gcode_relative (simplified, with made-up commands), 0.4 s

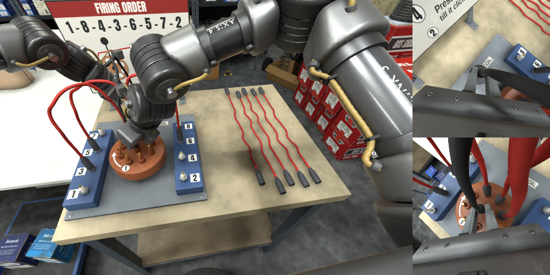R 505 121 121, 35 41 -84, 75 -66 -1, 18. L 682 123 127, 25 -50 -83, -90 -44 -1, 18. Base. Head -10 48. Camera 127 -14 513, 66 -12 -74, -18 -98 0

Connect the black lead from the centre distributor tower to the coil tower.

T1 G91 G1 X-1.0 Y0.3 Z-15.0 A0.0 B0.0 C0.0 S0.0
T2 G91 G1 X-0.7 Y-0.4 Z-15.4 A0.0 B0.0 C0.0 S0.3
